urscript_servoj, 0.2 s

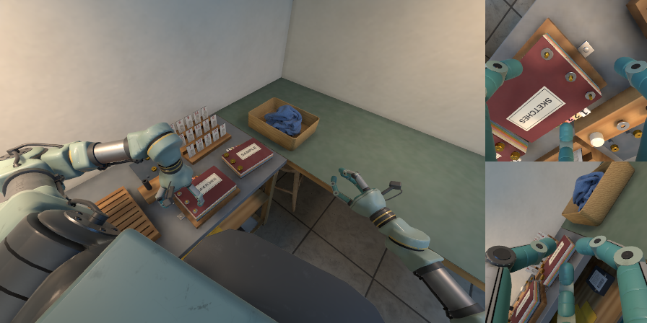R joints 31 38 -52 93 -28 12 -117, 587 -79 141, 64 77 -2, 6 -8 -99, 26, tips 0 -21 146, 18 10 146, -18 11 146. L joints 16 73 -26 138 -148 119 163, 292 356 112, 0 0 -100, -87 50 0, 106, tips 0 64 147, 51 -30 147, -51 -30 147. Torso joints 374. Base. Head 28 48. Camera 94 37 646, 59 31 -75, 46 -89 0
servoj([0.5400, 0.6699, -0.9140, 1.6205, -0.4892, 0.2033, -2.0429]) # right
rq_move(208) # right
set_thumb([0.000, -0.021, 0.146]) # right
set_index([0.018, 0.010, 0.146]) # right
set_middle([-0.018, 0.011, 0.146]) # right
servoj([0.2847, 1.2668, -0.4602, 2.4113, -2.5898, 2.0689, 2.8517]) # left
rq_move(65) # left
set_thumb([0.000, 0.064, 0.147]) # left
set_index([0.051, -0.030, 0.147]) # left
set_middle([-0.051, -0.030, 0.147]) # left
set_torso([0.374])
set_base([0.000, 0.000, 0.0000])
set_head([0.4828, 0.8441])

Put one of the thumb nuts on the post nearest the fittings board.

set_thumb([0.000, -0.022, 0.146]) # right
servoj([0.2226, 1.3716, -0.3778, 2.3222, -2.4488, 1.9417, 2.7057]) # left
rq_move(97) # left
set_thumb([0.000, 0.057, 0.147]) # left
set_index([0.042, -0.024, 0.147]) # left
set_middle([-0.041, -0.024, 0.147]) # left
set_base([0.000, 0.000, -0.0001])
set_head([0.4813, 0.8443])
